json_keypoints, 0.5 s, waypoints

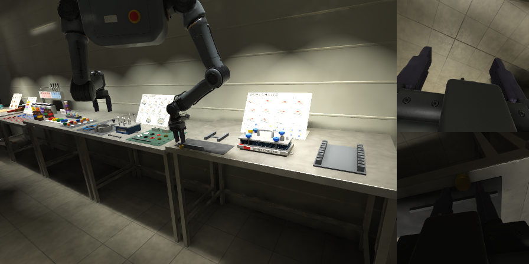R 241 -131 53, 10 -7 -99, 58 82 0, 38. L 342 361 260, 0 0 -100, -29 -96 0, 94. Base. Camera -1034 -328 505, 95 6 -30, 4 -100 -8
{"right": {"points": [229.3, -122.5, 172.5, 224.1, -154.3, 53.3, 257.5, -107.0, 53.3]}, "left": {"points": [341.8, 360.5, 379.5, 324.8, 306.2, 259.4, 358.4, 415.2, 259.6]}, "base": [0.0, 0.0, 0.000]}

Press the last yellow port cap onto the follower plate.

{"right": {"points": [233.0, -127.0, 150.2, 225.5, -155.2, 30.2, 261.1, -109.6, 31.3]}, "left": {"points": [341.8, 360.4, 379.5, 324.8, 306.2, 259.5, 358.4, 415.1, 259.6]}, "base": [0.1, -0.1, 0.000]}
